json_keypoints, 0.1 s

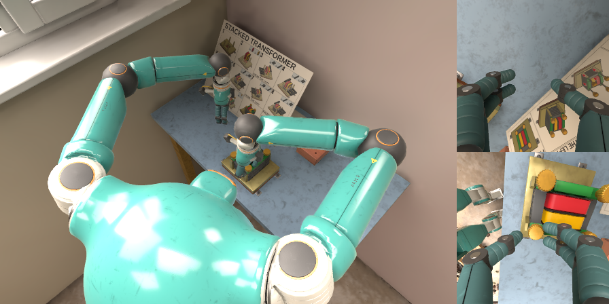R 332 -32 115, 9 4 -100, 97 -23 8, 28, tips 0 -23 146, 12 22 147, -12 22 147. L 541 135 76, -1 0 -100, 98 18 -1, 49, tips 0 34 146, 12 -32 147, -12 -32 147. Base. Camera -96 -184 916, 48 24 -84, 37 -93 -6
{"right": {"points": [321.1, -36.5, 234.6, 308.8, -26.5, 113.3, 355.0, -37.5, 117.1], "thumb": [0.0, -22.9, 145.5], "index": [11.5, 21.7, 146.5], "middle": [-11.5, 21.9, 146.8]}, "left": {"points": [541.8, 135.1, 195.9, 575.1, 141.5, 75.7, 507.2, 129.2, 76.1], "thumb": [0.0, 34.0, 145.7], "index": [11.5, -32.0, 146.7], "middle": [-11.5, -32.3, 146.6]}, "base": [0.0, 0.0, 0.000]}

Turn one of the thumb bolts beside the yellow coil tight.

{"right": {"points": [321.9, -37.3, 234.7, 309.5, -40.3, 113.0, 355.0, -26.9, 117.3], "thumb": [0.0, -23.0, 145.5], "index": [11.5, 22.4, 146.5], "middle": [-11.5, 21.2, 146.8]}, "left": {"points": [541.8, 135.1, 195.9, 575.1, 141.4, 75.8, 507.2, 129.3, 76.1], "thumb": [0.0, 33.9, 145.6], "index": [11.5, -32.0, 146.3], "middle": [-11.5, -33.1, 146.5]}}
